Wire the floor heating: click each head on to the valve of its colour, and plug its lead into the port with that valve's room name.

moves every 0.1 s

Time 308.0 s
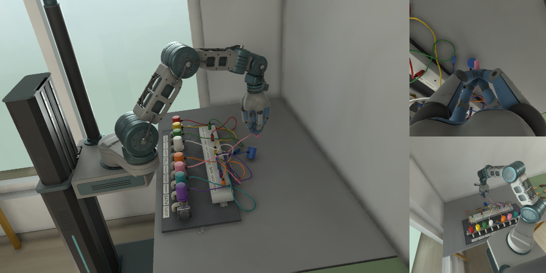C531 R535666527501600500528500404000t500492661i511500660m500511661r489500661e474581492

R481490520499456497500
R478491517499456495500m500484492
R476491514498456493500
R475491513497457492500
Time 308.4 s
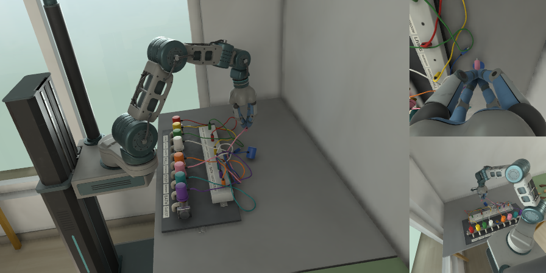C531 R525662534510600501580493440000t500492661i511500660m500511661r489500661e465576493

R474491513495457491500
R473492512494457491500
R471493508492457490500
R469494504491457488500
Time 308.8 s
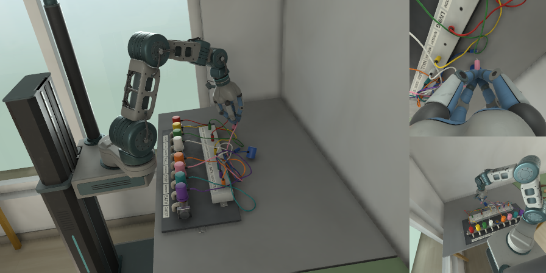C531 R514659537524597502597476500000t500492661i511500660m500511661r489500661e453570490

R465496499489458486500i486500493
R464498496487460484500m500485492e464491482
R464500495486464484500e470492483
R465503495486470484500e481492486
